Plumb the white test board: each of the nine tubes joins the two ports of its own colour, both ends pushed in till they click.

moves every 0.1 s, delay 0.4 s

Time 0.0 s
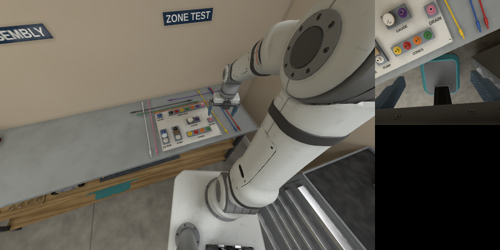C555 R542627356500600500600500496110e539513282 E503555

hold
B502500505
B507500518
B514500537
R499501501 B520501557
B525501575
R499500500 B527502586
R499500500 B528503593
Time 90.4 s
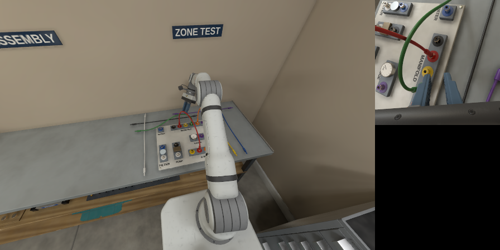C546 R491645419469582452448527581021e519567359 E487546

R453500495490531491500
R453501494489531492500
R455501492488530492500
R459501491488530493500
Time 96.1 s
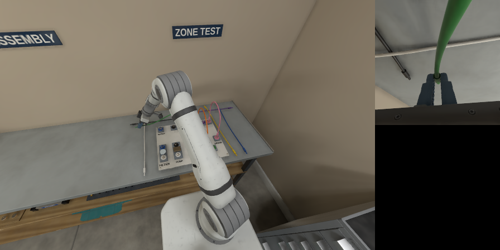C546 R418653394447584490520500402010e488549336 E487546

R536468492507473490500
R537470492508472492500
R538471492508472493500
R539472491508472494500
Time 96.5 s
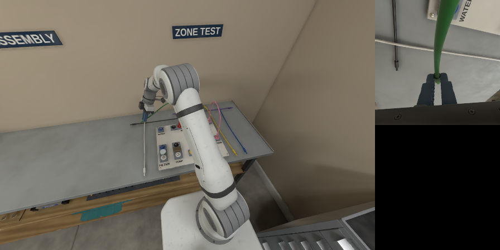C546 R432636392468592480555501416010e493542331 E487546

R540474491508472495500
R542475490507472496500
R543476489507472497500
R545477489507472498500
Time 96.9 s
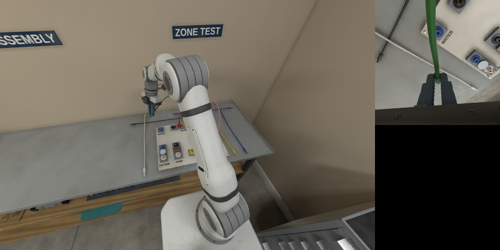C546 R447623389487597482583501444010e498534323 E487546

R546479488507472499500
R548481488506472500500
R549483487505471500500
R549485487505471501500
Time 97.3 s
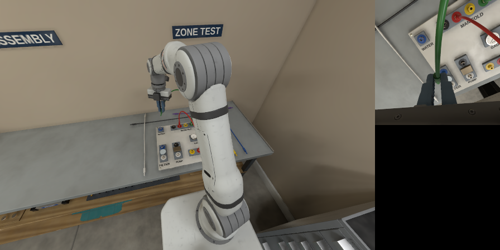C546 R465612385498599490599500483010e507525312 E487546

R549487486505472501500
R550491485505473502500
R551494485505473502500
R550499485505473503500
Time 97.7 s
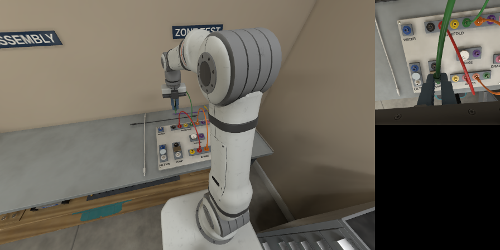C546 R485604380500600499597500525010e518518297 E487546

R549504484506473505500
R547511484507475508500
R544518484507476510500
R537527485508479513500
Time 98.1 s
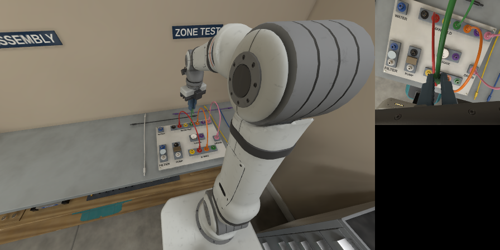C546 R507600374495600506579500561010e526515283 E487546

R531535487509482515500
R523541488509486517500
R517545490508489518500
R511549492507492518500
